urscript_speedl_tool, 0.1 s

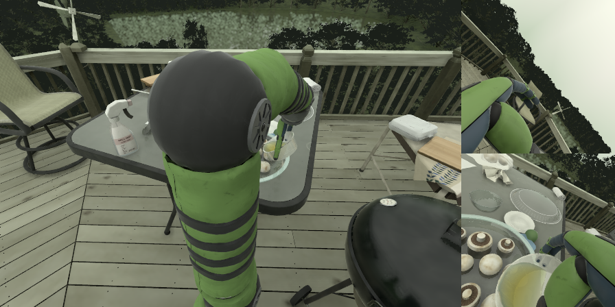R 172 443 582, -6 100 1, 41 1 91, 107, tips 15 -23 142, 23 99 144, 6 98 144. L -516 199 26, 12 2 99, 99 12 -12, 118, tips 15 27 141, 23 -110 144, 6 -110 144. Camera 1517, 0 63 77, 100 0 0

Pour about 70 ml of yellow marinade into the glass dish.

speedl(in_tool([0.010, 0.005, -0.007, 0.02, -0.15, 0.01]), a=5) # right
rq_move(57) # right
set_thumb([0.000, 0.000, 0.000]) # right
set_index([0.000, 0.000, 0.000]) # right
set_middle([0.000, 0.000, 0.000]) # right
speedl(in_tool([0.000, 0.000, 0.000, 0.00, 0.00, 0.00]), a=5) # left
rq_move(0) # left
set_thumb([0.000, 0.000, 0.000]) # left
set_index([0.000, 0.000, 0.000]) # left
set_middle([0.000, 0.000, 0.000]) # left
